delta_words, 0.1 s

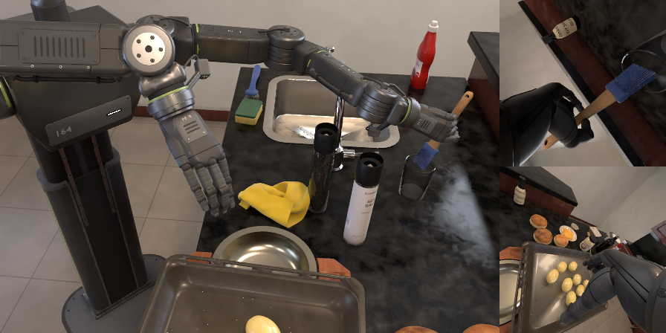R -63 449 488, 0 100 0, 63 0 -77, 81, tips 13 -10 103, 18 89 104, 3 90 105, -11 90 102, -24 88 86. L 448 590 833, 75 30 60, -58 -15 80, 6, tips 14 -25 90, 15 -50 91, 5 -38 52, -8 -35 47, -18 -35 42. Camera 795, 0 65 76, 100 0 0

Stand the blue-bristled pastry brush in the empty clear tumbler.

R right 0 tipaway 0 L left 5 down 45 tipaway 0 close 6t501495498i501505498m500500500r500501501l500500500
